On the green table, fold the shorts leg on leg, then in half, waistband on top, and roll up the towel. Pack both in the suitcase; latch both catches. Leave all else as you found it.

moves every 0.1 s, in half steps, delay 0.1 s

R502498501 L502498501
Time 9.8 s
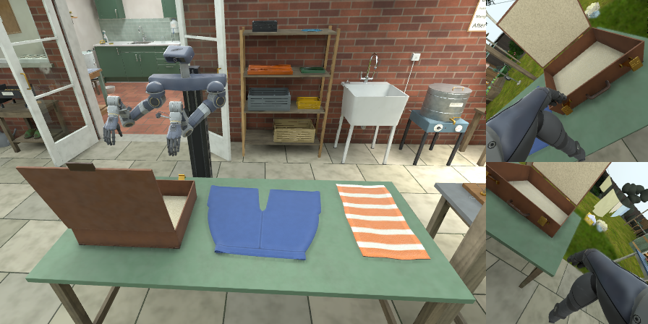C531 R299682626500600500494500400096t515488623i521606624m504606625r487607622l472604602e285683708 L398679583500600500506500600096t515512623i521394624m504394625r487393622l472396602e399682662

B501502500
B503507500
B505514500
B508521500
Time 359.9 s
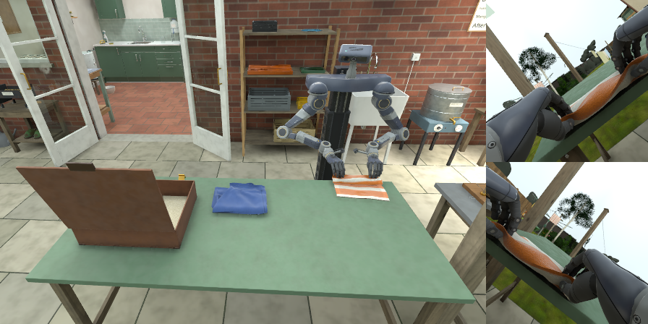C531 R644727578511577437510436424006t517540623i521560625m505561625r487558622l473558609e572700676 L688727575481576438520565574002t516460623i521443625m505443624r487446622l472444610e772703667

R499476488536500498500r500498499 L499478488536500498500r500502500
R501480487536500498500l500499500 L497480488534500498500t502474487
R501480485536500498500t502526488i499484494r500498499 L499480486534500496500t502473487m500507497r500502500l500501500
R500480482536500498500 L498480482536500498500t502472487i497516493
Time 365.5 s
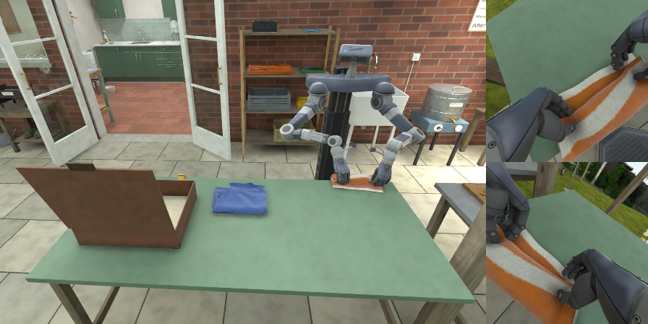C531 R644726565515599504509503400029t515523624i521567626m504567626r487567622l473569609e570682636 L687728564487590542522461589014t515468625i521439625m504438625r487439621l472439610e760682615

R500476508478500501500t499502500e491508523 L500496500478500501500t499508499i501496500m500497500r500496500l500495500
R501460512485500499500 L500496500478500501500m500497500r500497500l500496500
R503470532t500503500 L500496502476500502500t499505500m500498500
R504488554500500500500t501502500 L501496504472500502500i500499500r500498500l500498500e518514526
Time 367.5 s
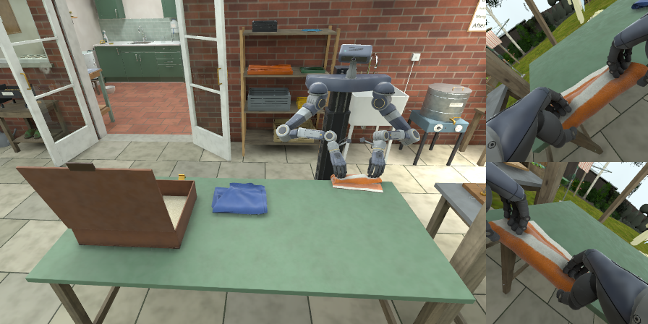C531 R646727581515599492509491401034t515522624i521572625m504572625r487572622l472573609e567689650 L687725578484599495522508597031t515476624i521431625m504430625r487430621l472428610e771695640

Ri500499500 L501508504r500499500
Rr501500500 Li500498501
Rm500499501 Lm500499501
L500502502
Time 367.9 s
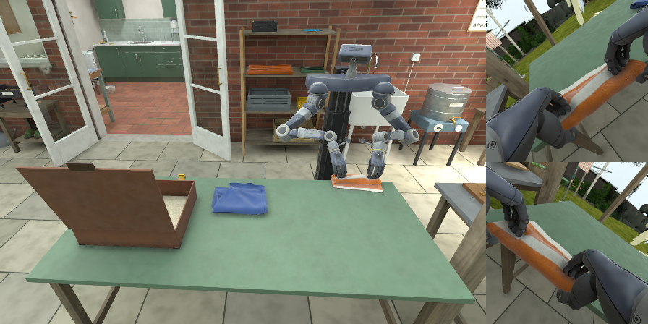C531 R646727582515599492509491401034t515522624i521572625m504572625r488572622l472573609e567689650 L687727579484599494522509597034t515478624i521429625m504428625r488428621l472426610e771696641

hold
Ri500499501
hold
R498504500496500499500t500499500i500500501r499501500l500501500 L504506501496498499500t500501501i500498500
R491510504482500500500m501500500 L511510504484498500500r500500501
R485512508472500502500t500498500i500502500m500502500r499502500l500502500 L516512507472500502500t500502500i500497499m500498500r500499501l500498500
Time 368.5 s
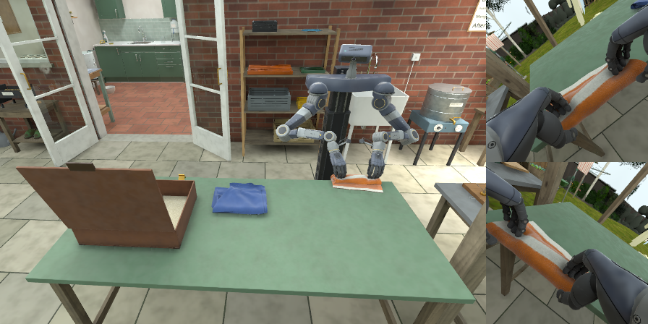C531 R645727581515598489509487401034t515522624i521571626m504571625r488572621l472574609e567690651 L688727579484598491522513597035t515478624i521428626m504428625r488427621l472426610e771697642

R490512509468502503500i500503499r500502500 L512514507467500501500t500501500
R493512506468502503500t500498500i500503499m499503500r500503500l500502500 L505514505467498501500t500502500i499497500m500498500r500498500
R495512503468502503500e510522561 L503514503467498501500
R497514503468502503500t500498500i500503500m500503500r499503500l500502500 L503514503467500501500i499498500m500498500r500498499l500498500
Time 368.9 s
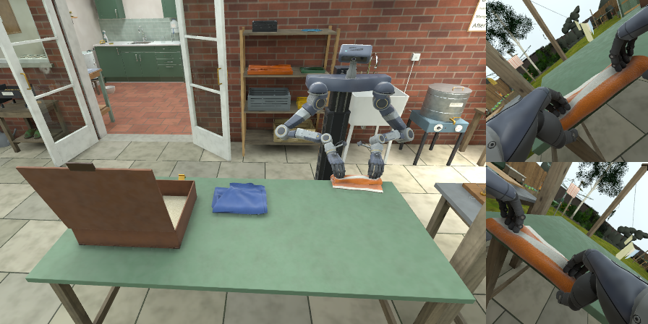C531 R644729582513593465510464407039t515520624i521574625m504574625r488575621l472576609e568695666 L689729579482593466521537590040t515480625i521424625m504426625r488425622l472424610e773701656

R497514503467500501500 L503514503468500503500e496510554
R497512503466500502500t500498500i500503500m500503501r499502500l500502500 L503514503468498503500t500502500i500499500m499497500r499498500e497506542
R497514503466502504500e515512540 L502514501467498501500r499499500e499502529
R498514500468502503500t501502500i499500500m499501500r500494500l500496500e505502513 L502514500469500501500t500498499m500499500r500504500l500503499e500500516
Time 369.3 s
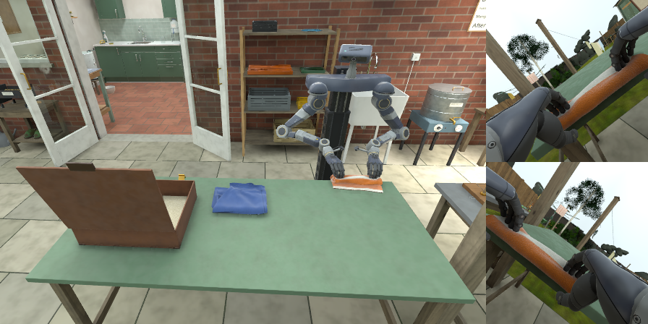C531 R644731582512581442510441420043t515519624i521577625m504577625r487578621l472578609e571700679 L689731579481581444520559578043t515481625i520422625m504424625r488423622l472422610e772703668

R500512498467500501500t501508499i499496500m500498499e499498494 L501514498469500501500t501493499i500502500m500502500r500506500l500504500e502498500
R499508496467500501500t500505500m500495500r500495500e498498482 L501510496467500501500t500498500i500501500m500501500r500501500l500500499e506496480
R499506496467500501500i500495500r500496500 L499508496466500502500t500498500i500505500m500504500r500504500l500502500e504496464
R501506496467500501500t500502500i500495500m500496500r500495500l500497500 L499508496466500504500t500498500m500504500r500505500l500504500e499498461
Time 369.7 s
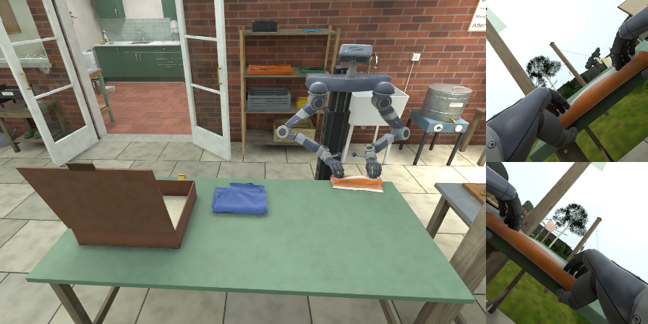C531 R644732581510564424511423437036t515524624i521575625m504574625r487573622l472574609e572700679 L689732578480564426520576561039t515478624i521423625m504424625r488425622l472425609e773702668

R501506494466500502500t500502500m500495500 L499504496468500503500t500497500i501505500m500504500r500505500
R501504496472500502500t500504500i500495500m500495500r500495500l500495500 L499502496472500502500t500497500i500505500m500504500r500505500l500505500
R500498500486500501500i500495500m500496500 L500500498t500497500i500505500m500504500r500505500
R500494500t500503500m500495500r500495500l500495500 L498496500t500497500i500505500m500504500r500506500l500505500
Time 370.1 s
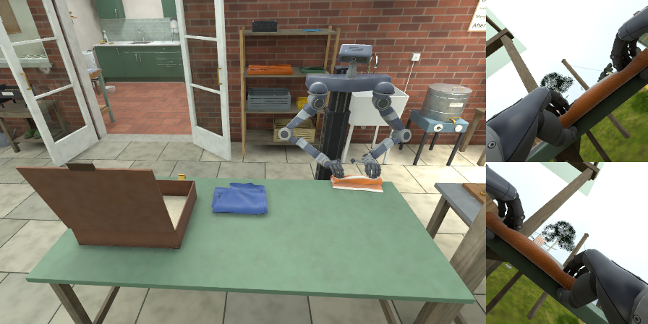C531 R644732579510546412513412455028t515526624i521570625m504569625r487569622l472570609e574702675 L689732577479546414518588543031t515475624i521428625m504429625r488430622l472430609e771703662

R500494502t500504500i500495500m500495500 L498494500t500497500i500505500m500504500r500506500
R500496502t500502500i500498500m500499500r500495500l500496500 L500494500t500497500i500505500m500504500
Rt501514496i500492498m500497498r500495500l500497500 Lt500497500i500506500m500504500
Rt502525492i500486496m500493497l500497500 L500500502t500493499i500505499m500502500r500504499l500502500
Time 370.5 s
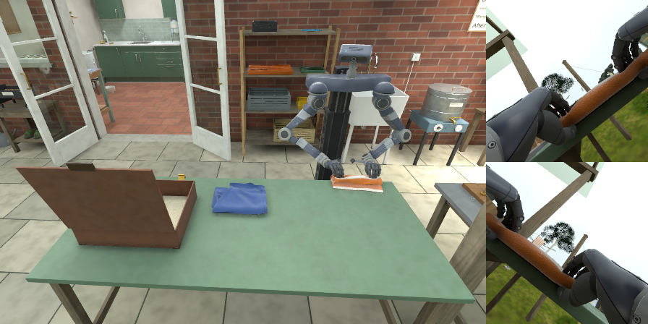C531 R644731579510546412513411455023t515528624i521567626m504566626r487564622l472565609e574702675 L689731576479546414518588543025t515473624i521432626m504433625r488435622l472434609e771703661

Lt502480494i500511496m500505498r500504499l500503500
Rt502516494i499489497m500495499 Lt503474490i500515495m500507497r500505499l500503500
Rt502514495i499489497m500494499r501497499l501498500 Lt502479492i500513496
Rt502510497i499490498m500495499 Lt502485495i499510498m500505499
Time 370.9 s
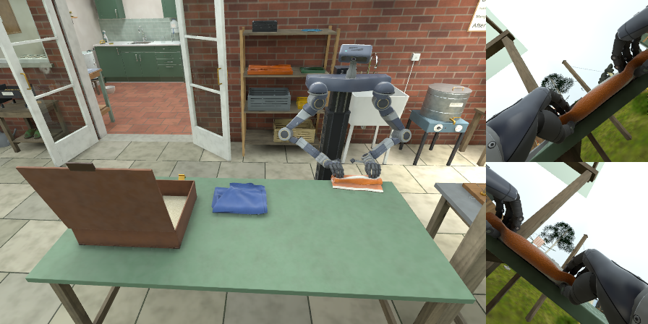C531 R644731579510546412513411455013t515537622i521565625m504564625r487563622l472563609e574702675 L689731577479546414518588543013t515464622i521436625m504435625r487436622l472437609e771703661

Rr500496499 Li499510497
R502498500506500499500t503520492i500485495m500492497l500498500 L499498502506500499500t503477491i499515495m500508498r501506498l500501500
R504496499514500499500t504525489i500482494m500491497r500496500 L496496501514500499500t503475489i499517494m500509497l500502500
R504494499520500499500m500491497e498498519 L498494500520500499500
R502492500522500499500t504525489i499483494 L500494500522500499500
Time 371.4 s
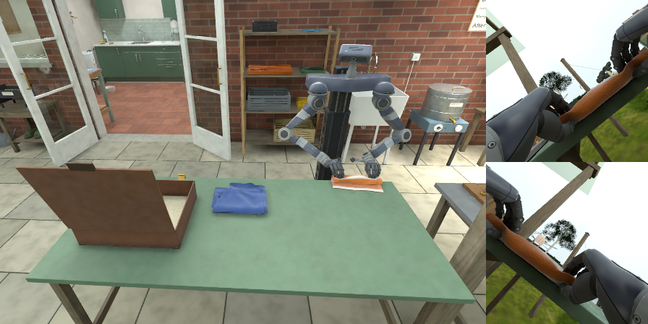C531 R644731579510550414512414451012t515537623i521564625m504563625r487561622l473560609e573702675 L688731577479550416519586547012t515463623i521436625m504436625r488437622l472438609e772702662

R500488500524500498500m500491497r500497499l500499500e492494508 L500490498524500498500m501509497l500501500
R499486496528500498500t504526488i499483494r500497499e486490493 L499486496528500498500t504475489i500517495
R499484494530500497500i499482494m501491497l500499500e489492490 L501482494531500499500l500501500
R500480492530500497500r501497499l500499500 L500478492531500499500t504474488l500501500
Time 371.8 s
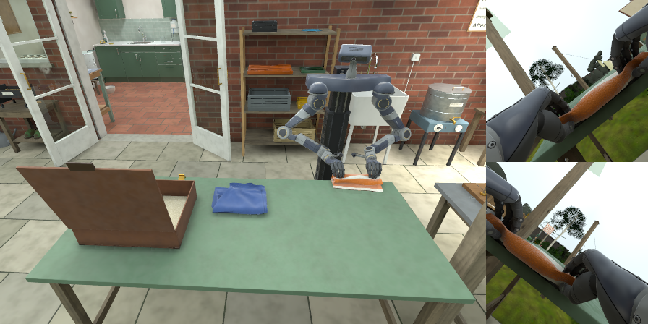C531 R644729579510566425511424435011t515536623i521563625m504562625r487559622l472559609e572700677 L688729576480566427520575563011t515464623i520438625m504438625r488438622l472440609e773702665

R500474490533500499500t504527488m500491497 L502476489533498499500t504473488i499517494m500509497l500502500
R499474488534500498500r500497499l500499500 L501474487534500498500
R499476488536500498500m500491497 L499476488536500498500
R499478486536500498500i499483494r500497500l500499500 L499478488536500498500t504472488
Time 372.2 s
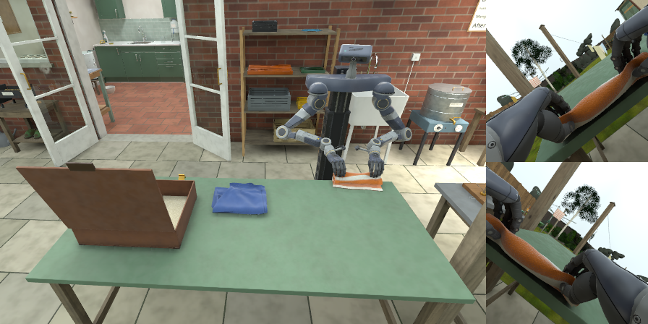C531 R644725577512582443510442419010t515536623i522562625m504561625r488558622l472558609e570698671 L688724574481582446521558579011t515465623i521439625m504439625r488439621l472442609e773701661

R499478486536500498500t504528488m501491497 L499478486536500498500
R498478484536500498500t504528487 L498478482536500498500m500508497l500501500
R499478480536500498500i498483494m500491496r500497499l500499500 L497478478536500498500t504471487i500517494
R500480475536502498500t503529487m500490496 L498480476536500498500
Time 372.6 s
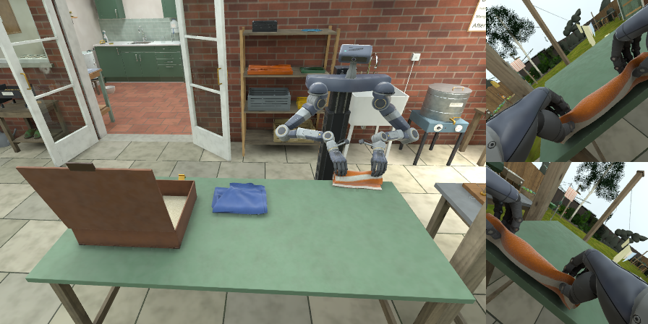C531 R644720574513594468510467406010t515536624i522561625m504560625r487557622l472557609e566691655 L688720571483594470522533592010t515465624i520439625m504440625r488440621l472442609e773696644

R499484471536502498500 L498484474536500498500m501508497
R498488472536500496500e505448435 L498488472536498498500l500501500
R498492472536500496500t504530487i499483494l500499500 L497492470536498498500t504470487
R499498469536500498500t504531486 L497496468534500498500m500508497
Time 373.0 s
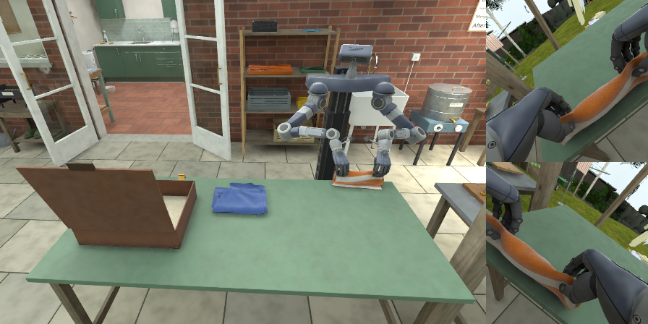C531 R644717568515599495509494401010t515535624i521560625m504559625r487556622l472556609e567680639 L688717565485599497522506597010t515465624i522441625m505440624r488440621l472443609e771686627

R498502466536500498500r500498500 L499502467534500498500
R498504466534500498500 L498504466534500498500i498516494
R498504466532500497500m501491497 L498504466534500498500t504469486m500508497
R499506467532502497500r501498499 L499506467534500498500
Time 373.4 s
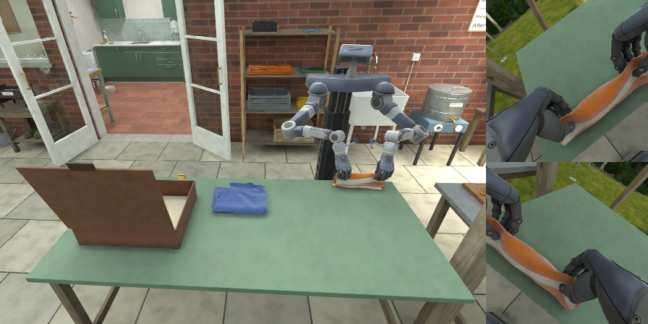C531 R643717561516596522509521403009t515535624i521559625m504559625r487555622l472556609e572672627 L687717559487596524522479595010t515466624i521441625m504441624r488441621l472444609e764678615

R497510470533502499500i499483494l500499500 L499510467533498499500t504469486
R497514470533500499500t504532486e551476453 L499516467531498499500
R498520472530500497500i499483493r500498500 L499522471528500498500
R498526474526500498500m500491496 L500524475526500498500l500501500
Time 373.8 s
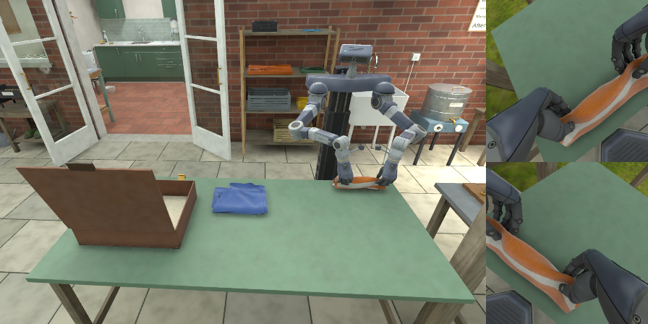C531 R643719555518587546510545411009t515535624i521559625m505558625r488554622l472555609e582668617 L686719552487587548521455587009t515465624i520441625m504441624r488441621l472444609e753673606

R498530482520500499500t504533485i499483493 L500528482522500497500
R497530488515502501500 L499530488516500498500
R499528494510502500500 L501528496510498500500
R500524500506500501500 L502524500506498499500i500517494
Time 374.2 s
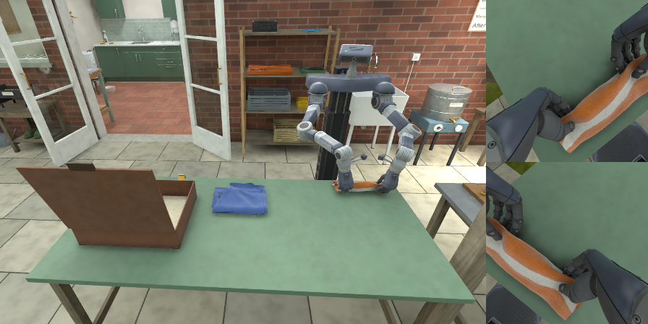C531 R643725550520578560510559420008t515535625i520558625m504558625r487554622l472555609e593667610 L686725547489577562521440578009t515465624i520441625m504441624r488441621l472445609e742670601

R499516502r500498499 L502518501m500508497r500501500
hold
Lt503469486
Lm501508497r500501500
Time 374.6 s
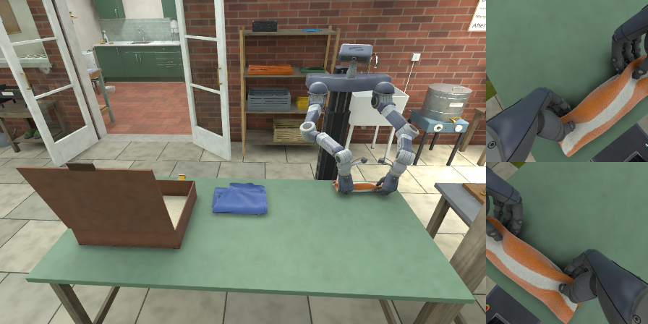C531 R643728550520576562511561422008t515535625i520558625m504558625r487553622l472555609e596667609 L686728547488576564521438576009t516465624i522441626m504442624r488442620l472445609e739670601

hold
R497506503494500501500t503531487i500484494m500492497r500499500 L503506503494500499500t502474489i499515494m500506498
R494504501484500502500t502520493i501490497m500495498r500501500l500502500 L505504503484500500500t501478492i499512496
R494504501482502502500t500505499i501498500m500500499r500505500l500506500 L504504501482500500500t501480493i498511496m500505499e536510512
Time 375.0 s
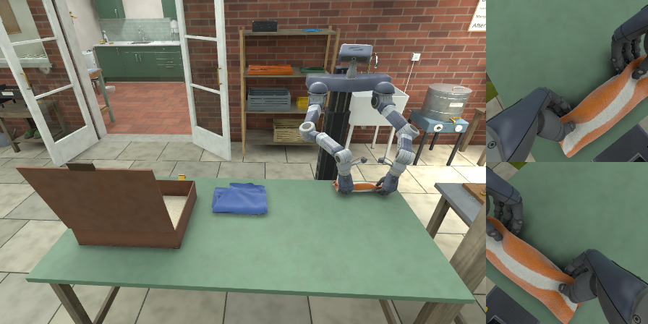C531 R643728550520578560511559420009t516535625i520559625m504558625r487554622l472555609e595668610 L686727547489578562521441578009t516465624i522441626m504442625r488442621l472445609e740670601

R496504501486502503500t499500500i501500500m500501500r501506499l501507500 L504504501486500501500t500488496i499507497m500503499r500499500l500497500
R498504499490500502500t498498499i500502499m500504500r501508499l501507500 L504504499490500500500t499499499i499500499m500498500r499496501l500493500
R498504499490500502500t498499499i500502499l500505500 L503506497492500500500t499503500i500499499m500497500r499496501l501493500
R498502499490500500500t498498499i500505499m500506500r500505500l500505500 L503504497492498500500t498504500i500497500m500494500r500494501l500493500
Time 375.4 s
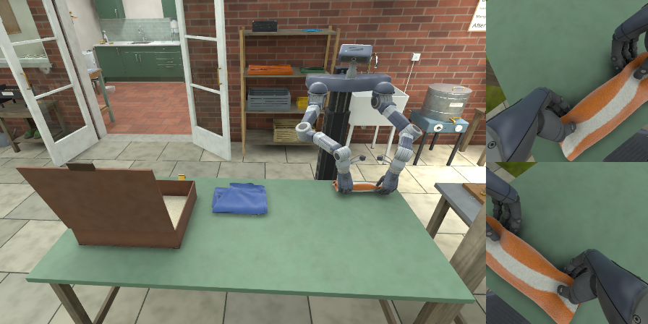C531 R642728549519583553510552415016t516530625i521561626m504561626r488561621l473562609e590669612 L686727546488583554521449583014t517468624i521438626m504440626r488440621l472440609e745672603

R498500500490500500500t498499498l500504500 L502502501490498500500t497503500i500497500r500496500l500494500
R498500500490500502500t497498499i500505500m500504500r500504500l500505500e489498505 L503502503490500500500t497504499i500495499m500493499r500495500l500493500
R498500500490500502500t497498499i500503500 L504502501492500500500m500497500
R496498499t497496499i500504500m500504499r500505500l500505500 L504500499t497506500i500494499m500496500r500495500l500495500
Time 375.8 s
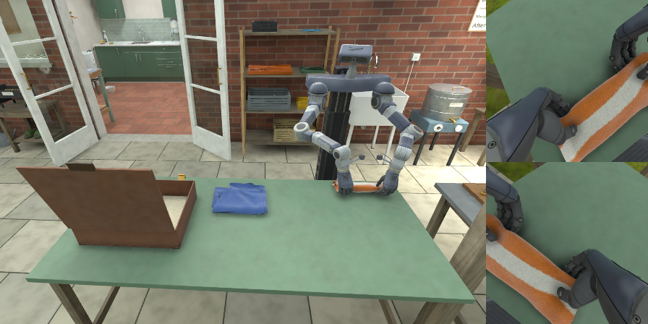C531 R642728548518586547510546412025t516526624i521567625m504567626r488566621l473568609e588670614 L686728545488586549521454586025t516473624i521433625m504433625r487434622l473432609e748673604

R496498499502500500500 L502498500502500500500t496505500i500497500
R498496499508500498500t498494499i500505500m500505500r500505500l500506500 L502498500506500501500t496508500i500496501m500496500r500494500l500495500
R500496498508500500500t498495500r500504500l500504500 L502496500508500500500r500496500l500496500
R498494500508500500500t498493500i500505500m500505500r500506500l500506500 L502494500508500498500t498508500i500496500m500495500r500494500l500494500
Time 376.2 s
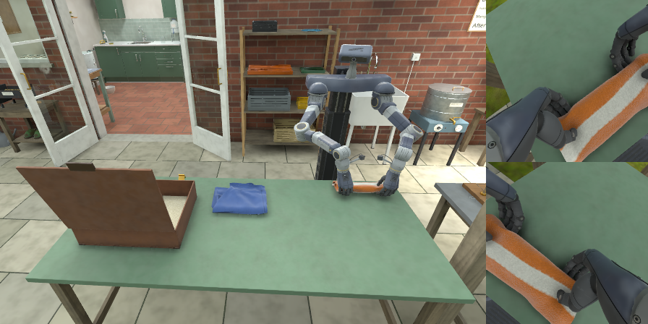C531 R642727547519585549510548413035t514521623i521571625m504571625r488571621l472573609e588669613 L687727545488585551521452585036t514480624i521428625m504429625r487429622l473427609e747672604

R500494500508500498500t499494500m500504500r500504500 L502494500508500498500t499506500
R499494502t499493500i500505500m500505500r500505500l500505500 L500494502t500507500i500495500m500494500r500495500l500494500
R499494506t500495501m500504500 L501494506t502502500
R500496508496500501500t501497501i500505500m500505500r500505500l500505500 L502494510496500501500t502501500i500495500m500495500r500495500l500495500
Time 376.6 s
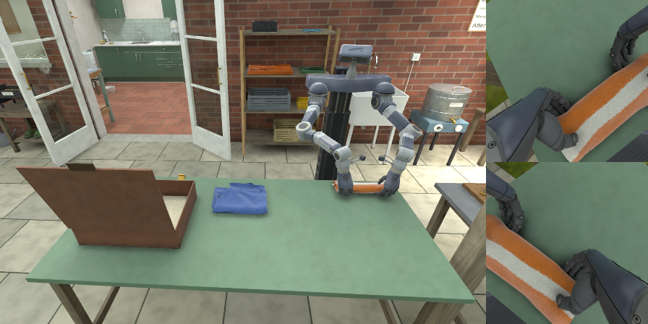C531 R641726547519583553510552415048t513513623i521576625m504576625r488577621l472579609e590668612 L687726544488583555521448583049t513488624i521424625m504423625r487423622l472421609e744671602

R500496510494500501500t502500501i500504500 L502496510494500501500
R500496510494500501500t502499500i500505500m500505500r500506500l500505500 L502498510494500501500t501502500i500495500m500495500r500495500l500496500
R500496508494500499500t501499500i500504500r500504500 L500496508494500501500l500497500
R500498508494500499500t500496500i500505500m500505500r500505500l501502500 L502496508494500499500t501505500i500495500m500494500r500495500l500495500
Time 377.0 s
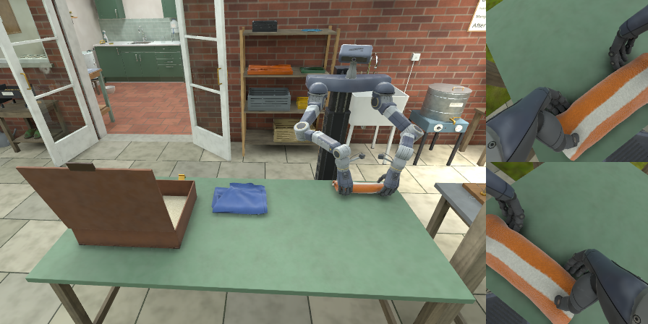C531 R641726549519585550510549413055t515511624i521582625m504582625r488582621l472585609e588668613 L687726546488585552521451585055t515488624i521418625m504418625r487418622l472416609e748672604

R500498508494500501500m500504500l501501500 L502498508494500499500i500496500
R500496508494500501500t500494500i500505500m500506500r500505500l500505499 L502498510494500501500t500506500i500494500m500495500r500494500l500495499
R500496508494500499500m500504500 L502496510494500501500t500504500i500496500r500496500
R500498510494500499500t500494500i500505500m500505500r500506500l499506499 L502496510494500499500t500505500i500495500m500495500r500495500l500496499
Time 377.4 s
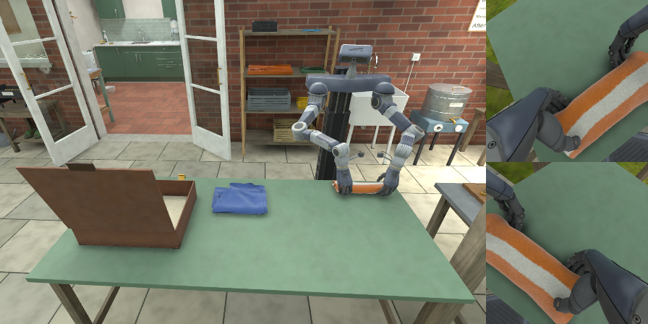C531 R641725550518587546510545411066t515507624i521587625m504587625r488588622l473589609e585669615 L688725547487587548521455587066t515494624i521412626m504413625r487412622l472410609e751673606

R498498511494500501500r500504500l500504499 L502498508494500499500l500497499
R498498511494500501500t500495500i500506500m500505500r500505500l500505498 L502498508494500501500t500505500i500495500m500495500r500495500l500496498
R500498510492500500500 L500498510492500502500e514502507
R500500510492500500500t500495500i500505500m500506500r500505500l500504498 L503500512492500500500t500506500i500495500m500495500r500494500l500495498
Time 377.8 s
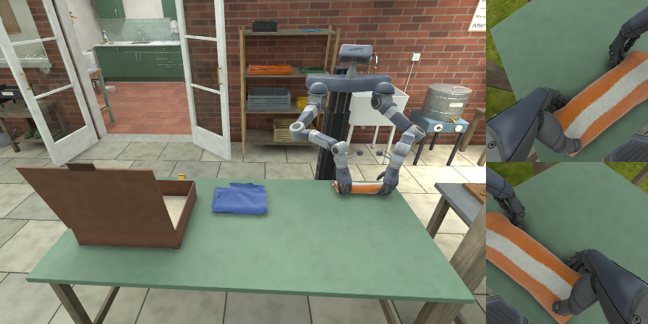C531 R641725552518589541509540409077t515501624i521593625m504592625r487593622l472594607e582671618 L688725548487589543521460589076t515499624i521407626m504407625r487407622l473407608e754675607

R500500510492500500500e488500509 L503500512492500500500
R498500511490500500500t500494500i500505500m500505500r500506500l499506497 L503500512490500500500t500506500i500495500m501494500r500495500l499493497
R498500511490500500500r500504500 L501500512490500500500
R501500512492500502500t500495500i500504500m500505500r500505500l499506497 L500502510492500502500t500505500i500495500m500495500r500495500l500496498
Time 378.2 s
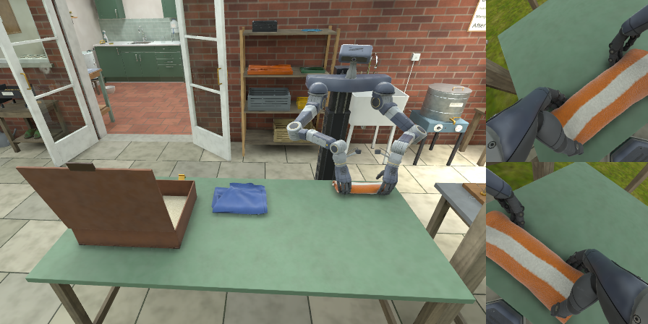C531 R641726553518592534509533406088t515495624i521599625m504598625r487599622l473595607e578671621 L689725550487592537521467592088t515505624i521402626m504402625r487401622l472401605e757676610

R501500512492500502500l499506497 L500502510492500502500
R498502511492500500500t500496499i500503500m500505500r500505500l500506497 L503502512490500500500t500504499i500496499m500495500r500495500l500496498
R500502510490500500500i500504499l500506497 L503500512490500500500
R501504512488500501500 L502504510490500500500
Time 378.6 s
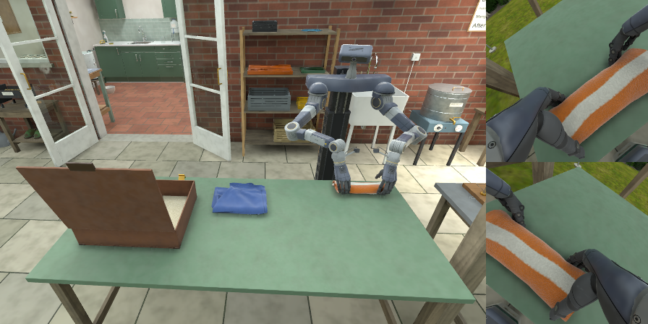C531 R641726555517594528509527404096t515490624i522603625m504603625r487604622l473600605e576673624 L689726552486594530522473594096t515510624i521397625m504396626r487396622l472397603e760679613

R500510510484500502500l499503498 L502510510484500502500
R500514508482500500500i500502499 L500512510480500501500
R502514508480500501500 L500514508480500501500
R502512508480500501500i500502499r500499500 L500514508482500500500m500501500l500501500
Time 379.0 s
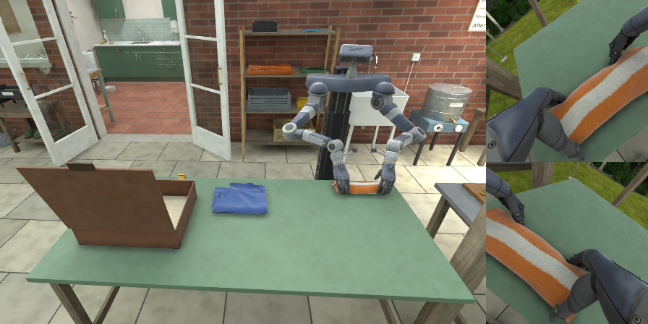C531 R641729556517597516509515401096t515489623i521602626m504605625r487606622l472601604e573677629 L689728553486597518521486597096t515511623i521398625m504395625r487395622l472396603e764683618

R500512508482500502500 L501512506482500502500
R499512506482500502500t500501500m500499500l500502499e494514520 L501512506482502502500t500499501i500498500r500501500e509516522
R501512506482500502500i500505499 L501512506484500502500
R501508504488500501500 L499506504488500501500
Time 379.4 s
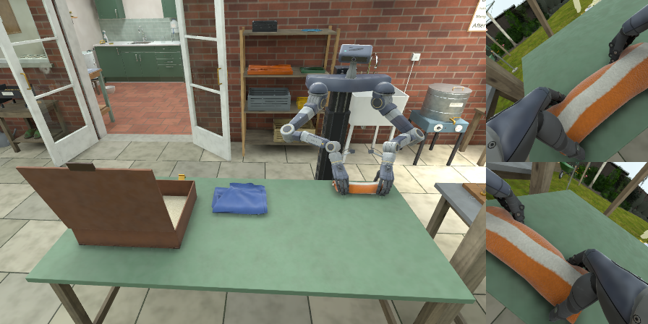C531 R641732557515599502509500400096t515490623i521600626m504604625r487605622l473601604e571681634 L689731554485599504522499598096t515511623i521397625m504396625r487395622l473400605e766687624

Ri500505498 L499502504494500499500
Ri500501499
R500500502500500500500i500499500m501500500
hold
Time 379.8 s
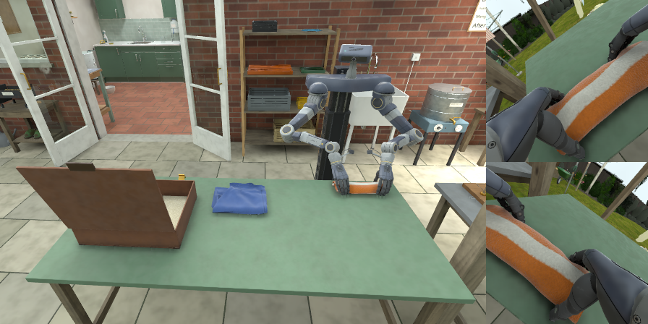C531 R641732557515599498509496400096t515490623i521605624m504604625r487605622l472602604e571683636 L689732554485599500522504598096t515510624i521396625m504396625r487396622l473400605e767689626

Ri500499501
hold
Rt501500500
hold
R502498501t501503501i500497500m500497500r500497500l500499501 L498498500t500497501i500503501r500504500l499499500
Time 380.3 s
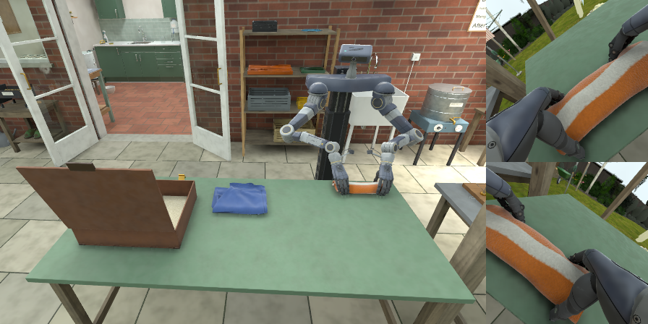C531 R641732557515599498509496400096t515490623i521604625m504604625r487605622l472602604e571683637 L689732554485599500522504598096t515510624i521396625m504396625r487396622l473400605e767689626

R509498502m500496500 L490498502t500493502i500505501m500501500r500507500l499502501
R515496501t500502501i500498500 L484498504t500489503i499507502m500502500
R511498502m500499500 L491498504t500488502i500506501m500503500
Li500504501
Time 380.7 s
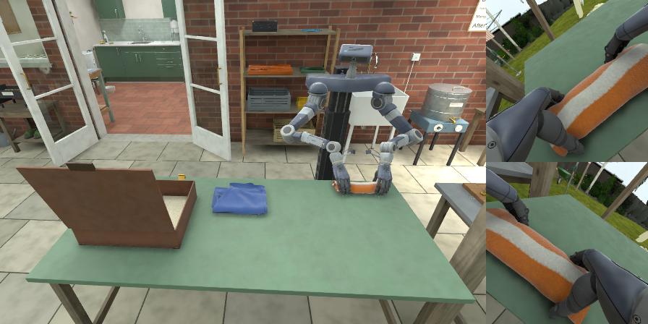C531 R643732557515599498509496400093t515492624i521601625m504600625r487602622l472601604e572683636 L687732554485599500522503597088t515503626i521402626m504397625r487402622l472402606e765689625

L500498502
R500498502t500502500i500499500m500499500r500495500l500498501 Lt500493500i500503500m500502500r500502500l500501501
Rt500508501i500495501m500497500r500493500l500495503 Lt500487500i500507500m500504500
Rt500515503i500491502m500495501
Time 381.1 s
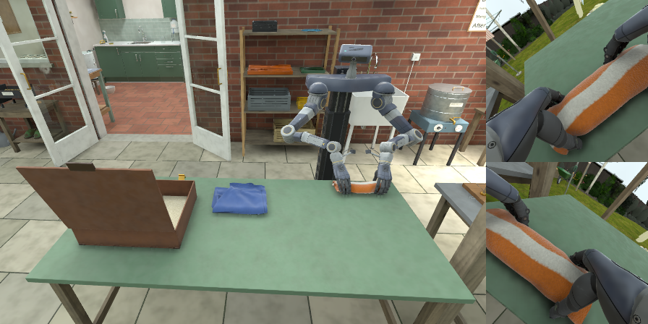C531 R643732557515599498509496400092t515493624i521600625m504600625r487599622l472600605e572684635 L687732554485599500522503598078t515496626i521406627m504400625r487403622l472402606e765689625

Rt500518502i500490501m500494500r500495500l500495502 Lt500491500i500505500m500504500r500503500l500502501
Rt500517501i500491501m500495500 Lm500504500r500504500l500503501
Rt500522500i500490501m500494500 Lt500499499r500504500
R500502500498500500500t500517498i500492500m500495500r500497500l499501500 Lt500503499i500500499m500501500r500503500l500503501
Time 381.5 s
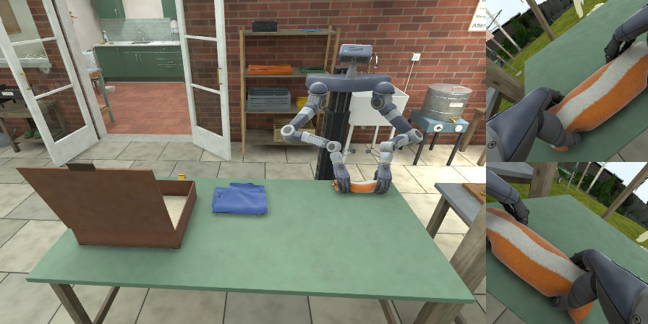C531 R643731557515599498509497400067t516510627i521589627m504594625r487593622l473591608e572683635 L687731554485599500522503598065t515488626i521412627m504405625r487407622l472406608e765689625

Rt500514498i500493499m500495500r500497500l499501500 Lt500500499i500501499m500501500r500503500
Ri500495499m500496500r500496500l499499500 Lt500497499i500503499m500504500r500505500l500504501
Rt500510496i500487497m500486499r500489500l500490501 Lt500498499r500505500l500504501
Rt500505497i500489498m500486499r500486500l500486501 Lt500499500m500504500r500505500l500504501
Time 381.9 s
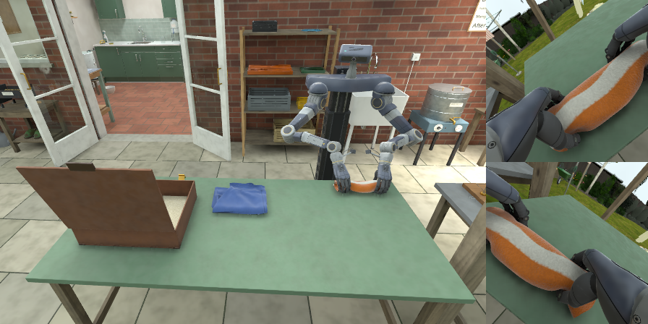C531 R643732557515599498509496400046t516524625i521581626m505588625r488590622l472590609e572683635 L687732554485599500522503598063t515488625i521413626m504408625r487411622l472410609e765689625

Rt500501499i500494499m500491500r500487500l500491501 Lt500502500
Rt499488502i500507501m499504501r500500501l500501500 Lt500505500i500498500r500499500l500499500
Rt499479502i500515501m499512501r500511500l500510500 L500498502498500500500t499508500i500496500r500496500l501499500
Rt499479501i500515500r500513500l500512499 Lr500495500l500496499
